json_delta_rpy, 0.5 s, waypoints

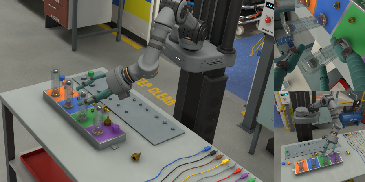R 658 193 129, 64 -48 -60, -72 -10 -69, 70. Base. Camera 1232 1496 990, -46 -74 -50, -87 48 9

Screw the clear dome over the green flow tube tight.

{"arm": {"position": {"x": 2.1, "y": 4.2, "z": 10.1}, "rotation": {"roll": 19.9, "pitch": 24.6, "yaw": 4.5}}, "base": {"forward": 0.0, "left": 0.1, "turn_left": 0.0}}
